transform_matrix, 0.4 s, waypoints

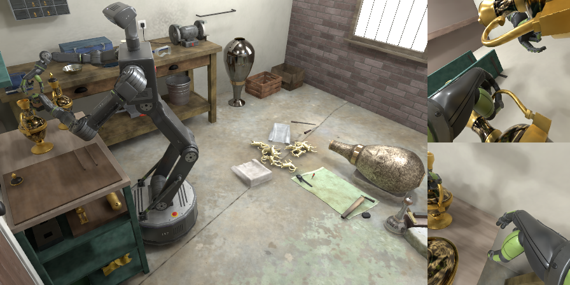R 644 -279 1019, 2 34 -94, 89 42 17, 65, tips 15 7 124, 24 86 125, 6 87 125, -10 40 67, -21 39 60. L 615 -60 1053, 100 -4 2, 4 61 -79, 0, tips 17 -39 106, 18 -57 109, 7 -45 63, -10 -43 55, -22 -42 51. Base. Camera -20 1547 1785, -19 -79 -58, -97 24 0
right matrix: -0.455 0.890 0.022 0.644 0.842 0.422 0.337 -0.279 0.291 0.172 -0.941 1.019; gripper: 0.065; thumb: 0.015 0.007 0.124; index: 0.024 0.086 0.125; middle: 0.006 0.087 0.125; ring: -0.010 0.040 0.067; little: -0.021 0.039 0.060
left matrix: -0.015 0.040 0.999 0.615 -0.789 0.614 -0.036 -0.060 -0.615 -0.788 0.022 1.053; gripper: 0.000; thumb: 0.017 -0.039 0.106; index: 0.018 -0.057 0.109; middle: 0.007 -0.045 0.063; ring: -0.010 -0.043 0.055; little: -0.022 -0.042 0.051
base: 0.000 0.000 0.000

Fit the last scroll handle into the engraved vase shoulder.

right matrix: -0.454 0.891 0.021 0.645 0.842 0.422 0.337 -0.279 0.291 0.170 -0.941 1.018; little: -0.021 0.039 0.059
left matrix: -0.025 0.028 0.999 0.613 -0.778 0.627 -0.037 -0.061 -0.627 -0.779 0.006 1.036; thumb: 0.021 -0.057 0.090; index: 0.025 -0.032 0.090; middle: 0.007 -0.044 0.063; ring: -0.011 -0.043 0.055; little: -0.022 -0.042 0.050
